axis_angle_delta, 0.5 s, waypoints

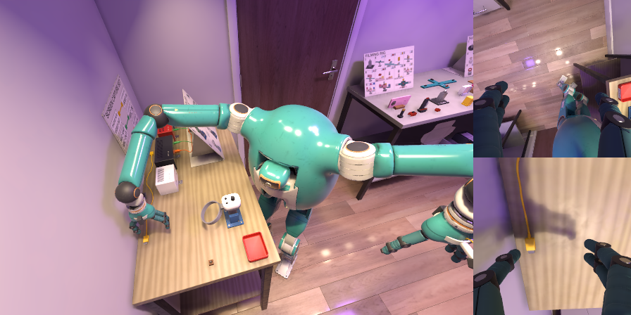R 532 -323 70, 0 0 -100, -77 63 1, 97, tips 0 -57 147, 12 56 148, -12 57 147. L 225 440 295, 0 0 -100, 53 -85 0, 126, tips 0 75 145, 12 -74 147, -12 -74 147. Base. Camera 635 239 837, -55 -47 -69, -59 80 -7

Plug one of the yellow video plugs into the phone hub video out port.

right position: 0.8 -0.7 -5.3; rotation: -0.09 -0.99 -0.11 0.2; gripper: 10.2; thumb: 0.0 -0.3 -0.1; index: 0.0 0.3 -0.1; middle: 0.0 0.2 -0.1
left position: 0.0 0.0 0.0
